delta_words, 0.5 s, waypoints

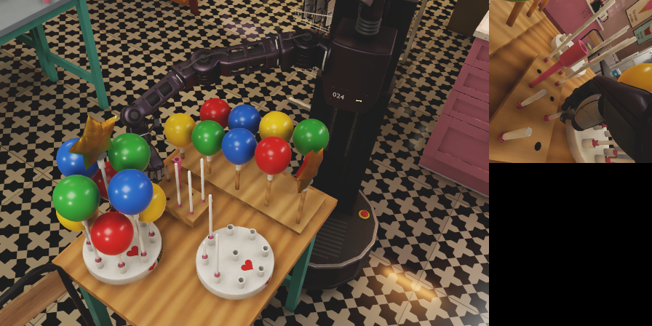R -222 1108 935, -8 98 -17, 66 -8 -75, 2, tips 13 31 104, 20 46 105, 5 46 104, -8 34 54, -18 33 49. Base. Camera 1204, 3 74 67, 100 -4 0

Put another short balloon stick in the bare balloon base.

R up 19 near 1 close 2t500503499i500497499m500499499r500500498l500500498
